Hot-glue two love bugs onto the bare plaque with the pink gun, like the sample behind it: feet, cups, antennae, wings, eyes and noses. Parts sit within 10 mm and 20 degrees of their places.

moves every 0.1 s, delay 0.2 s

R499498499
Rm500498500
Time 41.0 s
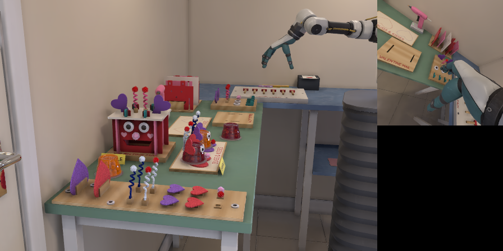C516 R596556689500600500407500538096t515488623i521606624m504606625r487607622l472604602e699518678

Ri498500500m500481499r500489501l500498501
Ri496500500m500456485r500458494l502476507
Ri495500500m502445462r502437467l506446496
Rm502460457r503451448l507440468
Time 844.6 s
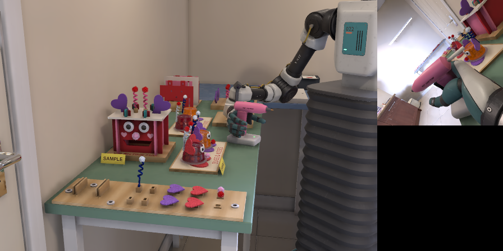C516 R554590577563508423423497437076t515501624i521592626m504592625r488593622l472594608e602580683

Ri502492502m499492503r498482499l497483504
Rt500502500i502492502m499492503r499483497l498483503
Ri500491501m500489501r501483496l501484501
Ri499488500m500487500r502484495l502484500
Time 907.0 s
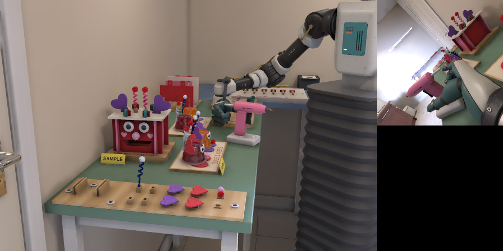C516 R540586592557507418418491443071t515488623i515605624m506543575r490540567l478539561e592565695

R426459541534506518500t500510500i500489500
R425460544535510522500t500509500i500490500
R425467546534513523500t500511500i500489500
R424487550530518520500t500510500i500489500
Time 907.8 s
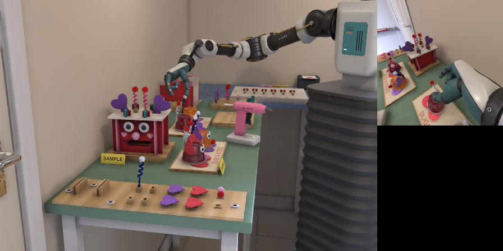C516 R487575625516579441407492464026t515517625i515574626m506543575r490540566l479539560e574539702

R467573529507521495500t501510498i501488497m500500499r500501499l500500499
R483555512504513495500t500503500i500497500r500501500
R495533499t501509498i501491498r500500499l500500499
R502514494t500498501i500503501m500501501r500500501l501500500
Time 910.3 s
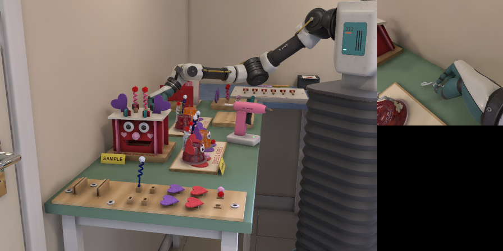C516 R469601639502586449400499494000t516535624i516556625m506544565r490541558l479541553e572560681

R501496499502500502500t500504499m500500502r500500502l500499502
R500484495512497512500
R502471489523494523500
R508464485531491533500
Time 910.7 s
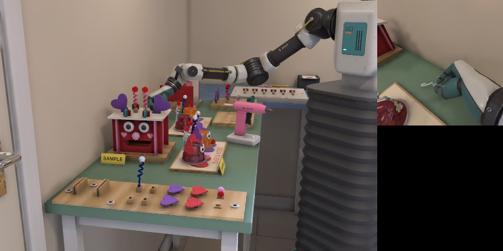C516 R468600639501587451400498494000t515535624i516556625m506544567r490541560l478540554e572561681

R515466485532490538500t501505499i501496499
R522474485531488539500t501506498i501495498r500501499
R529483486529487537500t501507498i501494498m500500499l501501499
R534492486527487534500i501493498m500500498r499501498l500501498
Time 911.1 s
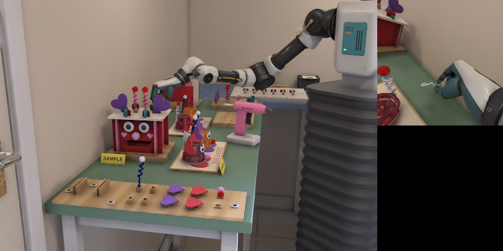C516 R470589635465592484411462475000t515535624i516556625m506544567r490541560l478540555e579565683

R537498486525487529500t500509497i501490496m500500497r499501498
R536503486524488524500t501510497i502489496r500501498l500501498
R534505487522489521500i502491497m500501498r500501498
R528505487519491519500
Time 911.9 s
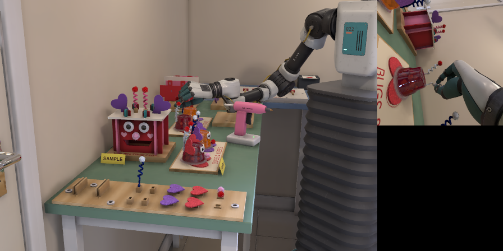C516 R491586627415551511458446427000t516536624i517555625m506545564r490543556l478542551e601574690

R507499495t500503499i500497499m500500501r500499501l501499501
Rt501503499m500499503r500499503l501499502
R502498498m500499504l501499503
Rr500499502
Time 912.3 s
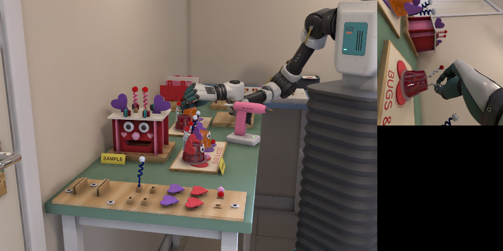C516 R494587625413549512460447425000t515535624i516556625m506545564r490542557l478541552e605576690

hold
hold
hold
hold
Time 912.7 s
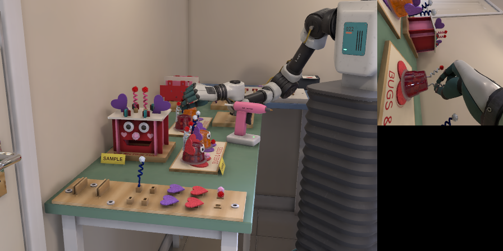C516 R494587625414549511460447425000t515535624i516556625m506544567r490541559l479540554e605576689

R500499498
R499499497
hold
hold
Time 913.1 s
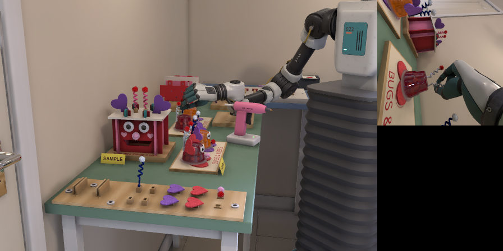C516 R494587625413549511460447425000t515535624i516556625m506544567r490541559l479540554e605576689

hold
hold
hold
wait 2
R501498499
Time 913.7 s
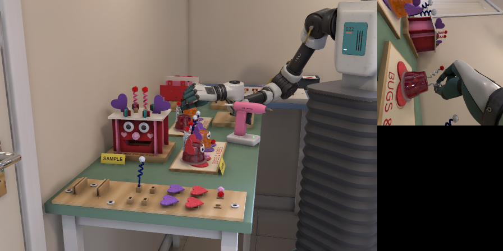C516 R494587625414549511460447425000t515535624i516556626m506544567r490541559l479540554e605577689

hold
hold
hold
hold
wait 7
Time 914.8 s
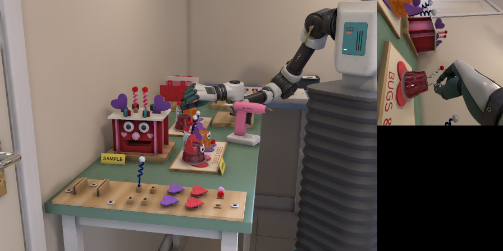C516 R494587625414549511460447425000t516535624i516556626m506544567r490541559l479540554e605577689

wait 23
Ri501495498m500500501r500500501l500500501
hold
hold
hold
Rt500505499i500495498
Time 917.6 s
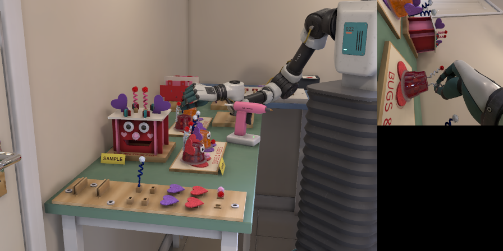C516 R494587625414549511460447425000t516535624i516556625m506544568r490541560l478540555e605577689

Ri500494498
Rm500500499r500500499l501500499
hold
Ri501495499
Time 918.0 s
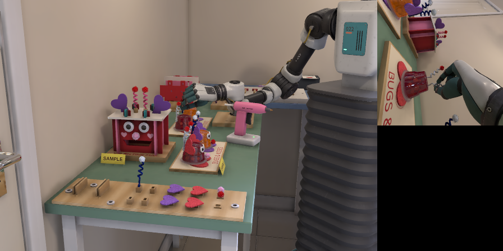C516 R494587625414549511460447425000t515534624i516555625m506544568r490541560l478540555e605577689

Ri501496499
Rt501505499
Rm500500501
Rr500500501l500500501
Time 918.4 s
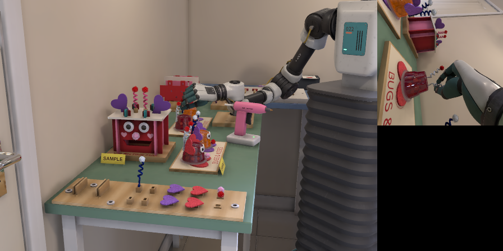C516 R494587625414549511460447425000t515535624i516555625m506544567r490541560l479540554e605577689

hold
Rt500503499i500497499
Rm500500501
Rt500502499i500498499r500500501l500499501
Rm500499502r500500502l500499502
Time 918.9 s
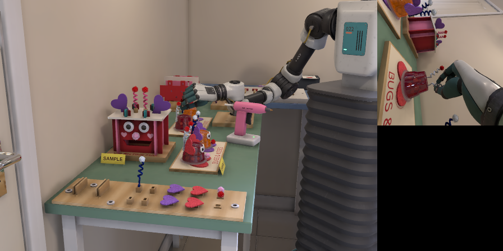C516 R494587625414549511460447425000t515535625i516556625m506544568r490541560l479540555e605577689

Rt500503499i500497499
Rt501505499i501496499m500500501l501500500
Ri501495499m500500499r500500499
Rl500501499
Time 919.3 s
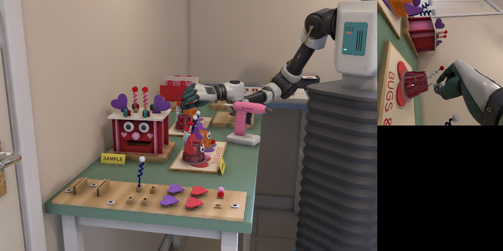C516 R494587625414549511460447425000t515534624i516556625m506543570r490541562l478539557e605577689

Ri500496499m500500498l500501499
hold
hold
Rt500505499
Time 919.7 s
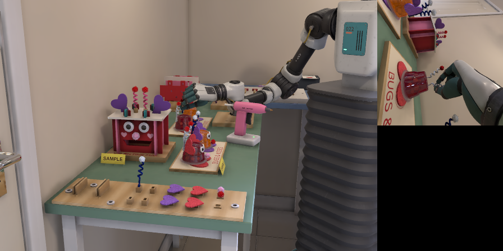C516 R494587625414549511460447425000t516535624i516555626m506544568r490541561l479540555e605577689

Rt500504499i501497499
Rt500503499i501498499m500500501
Rt500502499i500498499m500500502r500500501l500499501
Ri500498499
Rt500503499i500497499m500500502
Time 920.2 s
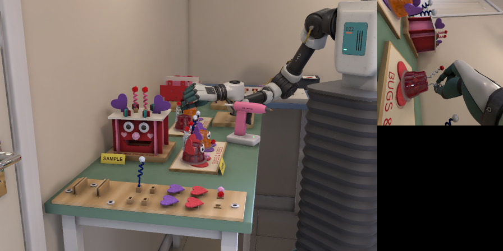C516 R494587625414549511460447425000t515535624i516556625m506544569r490541561l479540555e605577689

Rt500505499i501496499m500500501
Rm500500499r500500499
Rl501501499
Rm500500498
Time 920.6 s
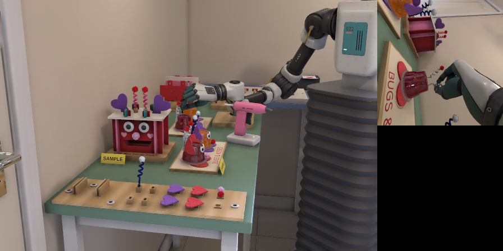C516 R494587625414549511460447425000t515535624i516556625m506544571r490541562l478539556e605577689

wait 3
R501498499t500503499i500497499
Rm500500501
Rt500502499
Rr499500501l500499501
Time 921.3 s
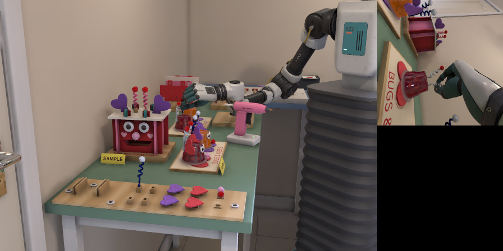C516 R494587625414549511460447425000t515535624i516556626m506544568r491541561l479540555e605577689

Rt500504499
Ri500496499
Rm500500499r500500499l500500499
Ri501496499l500501499
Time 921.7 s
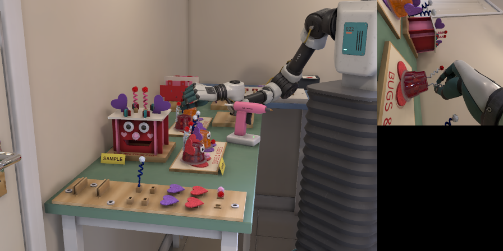C516 R494587625414549511460447425000t515535624i516556625m506544569r490541562l479539556e605576689

hold
hold
hold
Rt500503499i500497499
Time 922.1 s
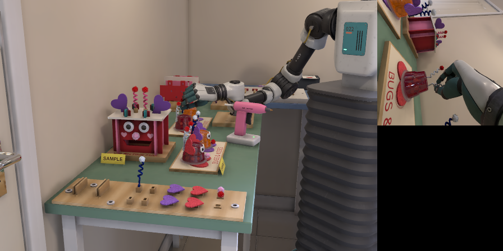C516 R494587625414549511460447425000t515535624i516556626m506544569r490541561l478540555e605576689

Ri500498499m500500501r500500501l501500501
R501497499m500500502
Ri500497499
Rt501505499i501495499
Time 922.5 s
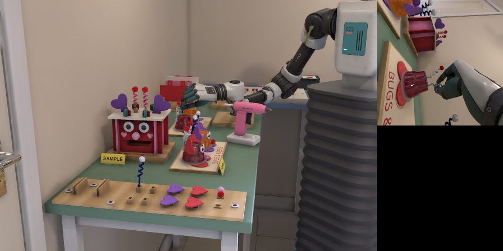C516 R494587625414549511460447425000t515535624i516556626m506544569r490541561l478540555e605576689

Rm500500499r500500499
Rl500500499
Rt500504499m500500498
hold
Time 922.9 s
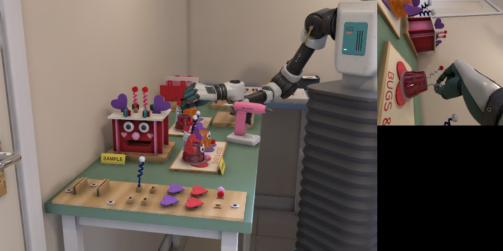C516 R494586625414549511460447425000t515535624i516556626m507544570r490541562l479540556e605576689

Rt500503499i500497499
Ri500498499m500500501
Rt500502499r500500501l500500501
Rt500502500m500500502r500500502
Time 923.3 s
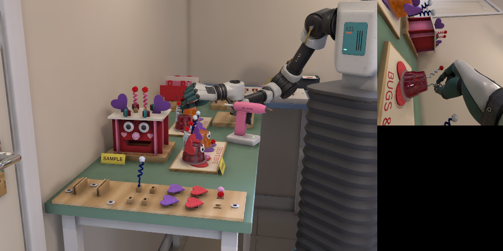C516 R494586625414549511460447425000t515535624i516555626m507544568r490541561l479540555e605576689

R496498502m500500502l501499502
R492498505t500505499i500496499m500500501l501499501
R488498507498501498500t500504499i500497499r500500499
R488499507495502495500m500500499r500500499l500500499
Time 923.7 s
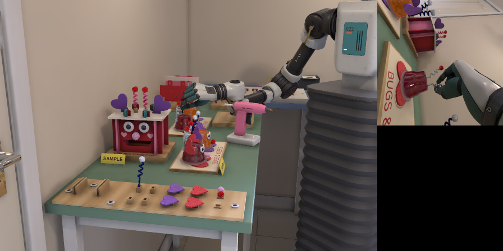C516 R494586625414549511460447425000t515535625i516556625m507544570r490541563l478540557e604576689

R489499506492504491500i500498499
R490498504490505489500t500502499m500500501r500500501
R490499503489506487500i500498500l500500501
R490499503489506487500i500498500
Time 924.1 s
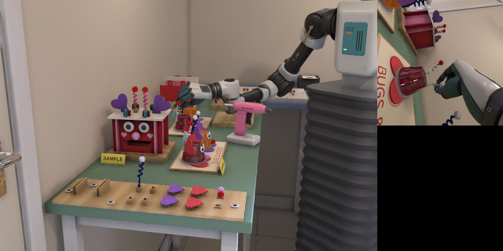C516 R489587628417555511455445429000t515535625i516556625m507544570r490541562l479539556e601574690

R490500503489507486500t501503499i501496499
R490500503489507486500i501497499
R490500504489506486500t500502500
R490499504489506487500
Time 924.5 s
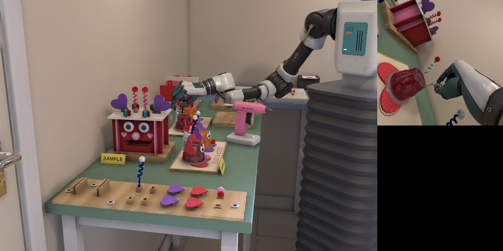C516 R485588630428569507440445442000t515535624i516556626m507544571r490541563l478539557e598575687

R491500504489506487500
R491500504488507487500i500499499r500500501
R490500504488506486500m500500501
R490500505488506486500i500499500l501500501
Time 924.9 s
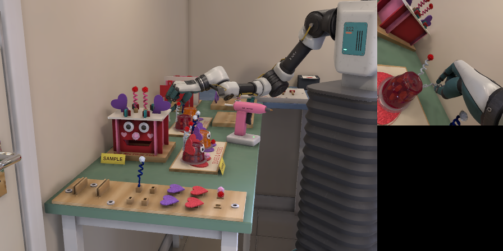C516 R482589631442582501427449455000t515535625i517555626m507544571r490541563l478539557e593573686

R490501505489506487500t501502499i500498500
R490502505489507487500t501503499i500496499
R490503504489506487500i500497499m500500499r500500499l500500499
R491504505489506486500
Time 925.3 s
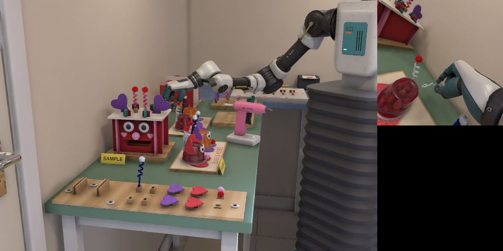C516 R478590633458590492415458468000t515535624i516556626m507544572r490541564l479539558e587570686

R492505505489506486500t500502500i500498500
R492506505488507487500
R492506505488506487500m500500501r500500501l500500501
R492507506489506487500i500498499
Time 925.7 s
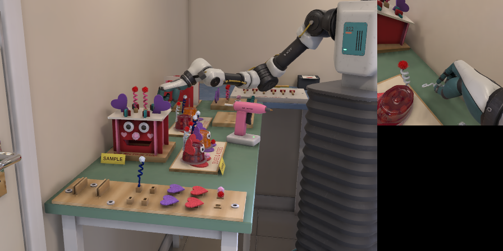C516 R475593634476595479405472483000t515535625i516556626m507544571r490541563l479539557e580567684

R491506506489506487500
R492507505489506487500
R492507505488506486500
R493507505489506487500
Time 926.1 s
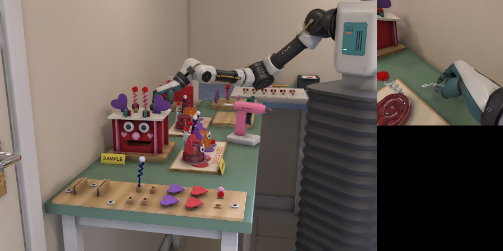C516 R472596636490594466401487494000t515535625i516556626m507544572r490541564l478539558e576564682

R493506505490506488500
R495505504491505490500
R497502502494503493500
Rt500501499
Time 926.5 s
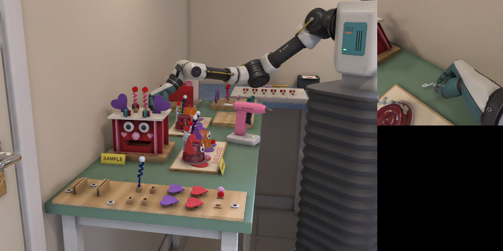C516 R469599637501589455400502501000t515535625i516556626m507544572r490541564l478539558e572562679

hold
hold
Rt500502500
hold
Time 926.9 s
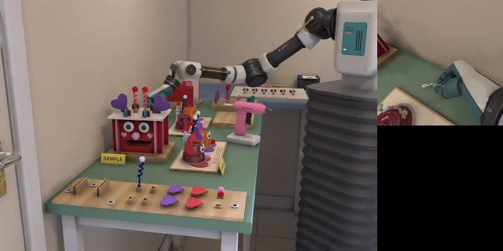C516 R468600638506586450400509504000t515535624i516556626m507544572r490541564l478539558e570561677

hold
R502498501
hold
R502498501
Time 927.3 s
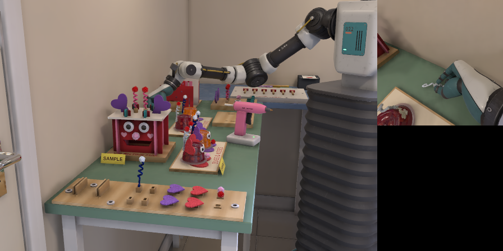C516 R468600638506586450400509504000t515535625i516556626m507544572r490541564l478539558e570561678

hold
hold
R501502500
R501507500
R500510500
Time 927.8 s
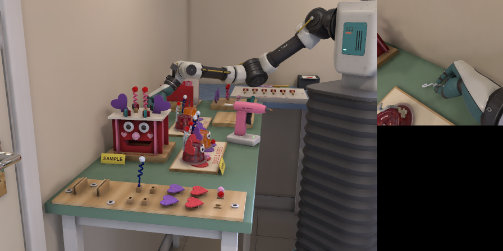C516 R468600638506586450400509504000t515535625i516556626m507544572r490541564l478539558e570561678

R500509500
R500508500
R501507500
hold
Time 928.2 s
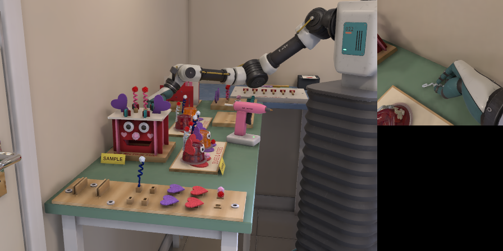C516 R468603638506586450400509504000t515535625i516556626m507544572r490541564l478539558e570562676

R502500499
hold
hold
hold
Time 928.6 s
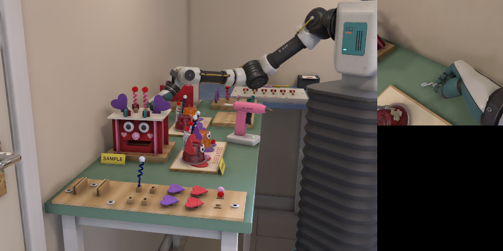C516 R468606638506586450400509504000t515535625i516556626m507544572r490541564l478539558e570563675

R501498500i500499500
Rt500501500
Rt500499500i500501500
Rt500496500i500503500
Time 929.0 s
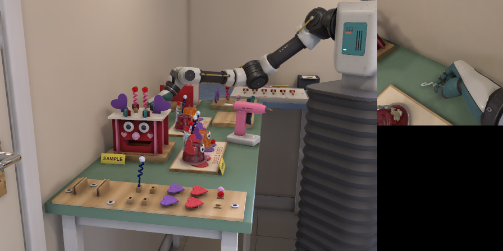C516 R468606638506586450400509504000t515535625i516556626m507544572r490541564l478539558e570563675

Rt500494500i499505500
Rt500493500i499510500m500500501r500500501l500500501
hold
Ri500505499m500500501
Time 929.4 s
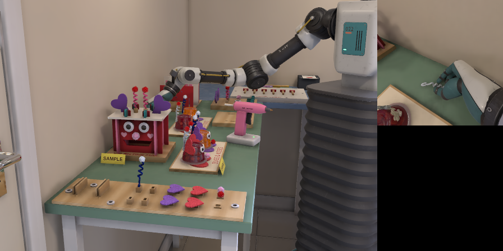C516 R468606638506586450400509504007t515530625i515560626m507544572r490541564l478539558e570563675

Rr500500501
Rt500500499
R502497500
R502492500m500500501
R501485500
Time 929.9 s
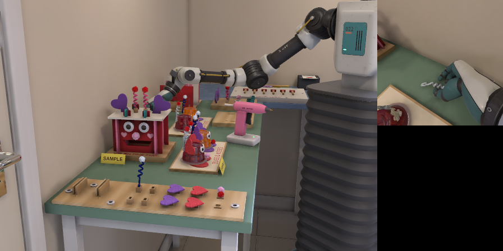C516 R468606638506586450400509504013t515527625i515566625m507544574r490541566l478539559e570563675

R501477499
R501473499
R502475500
R502481500
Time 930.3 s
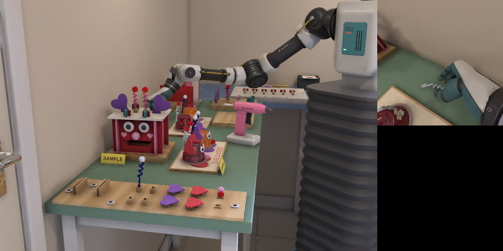C516 R468601638506586450400509504013t515527624i515566625m507544575r490541566l478539559e570561677

R502488499
hold
hold
hold
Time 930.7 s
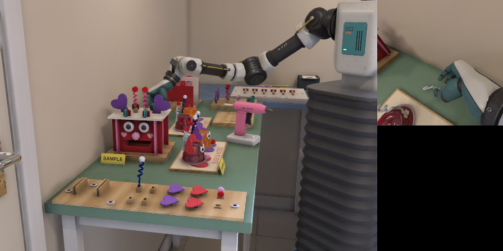C516 R468595638506586450400509504013t515527624i515566625m507544575r490541566l478539559e569559679

R505485495498497500500t500493500i500508500
R510471490496492500500t500481500i500520500
R518455484494486500500t500476500i499524500
R526449480493481499500t500482500i500517500
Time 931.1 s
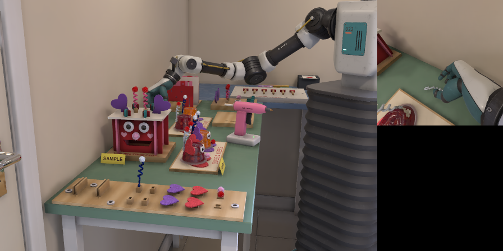C516 R469590637508585448400509500025t515519624i515575625m507544575r490541566l478539559e569557681

R535447476492477499500
R542452474493473500500
R551464475492468503500
R557477477490466505500
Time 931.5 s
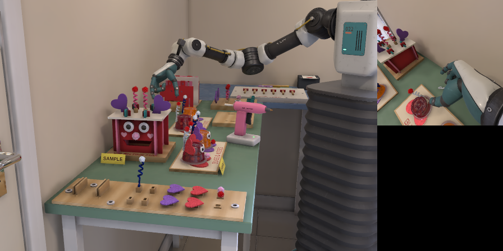C516 R479574629521581445403508476051t515502624i515592625m507544575r490541566l478539559e568550688

R561496479486471505500
R562510479483479501500
R560524476481489494500
R556530473480496486500
